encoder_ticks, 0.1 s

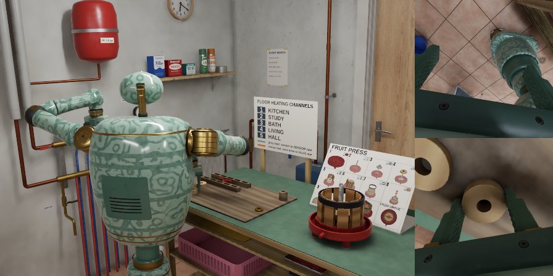R joints 79 22 -93 94 -136 98 29, 449 -70 30, 1 0 -100, 25 -97 1, 53. L joints 155 73 -132 117 152 -121 81, 361 376 295, 0 0 -100, 0 -100 0, 110. Torso joints 387. Base. Camera -1399 -614 714, 95 23 -21, 23 -97 -3
2952,2302,985,3121,503,3168,2375,53,3806,2880,549,3377,3781,669,2967,110,387,0,0,2048

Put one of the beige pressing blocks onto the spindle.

2978,2355,990,3192,514,3191,2378,43,3807,2879,549,3378,3782,669,2968,110,387,0,0,2048
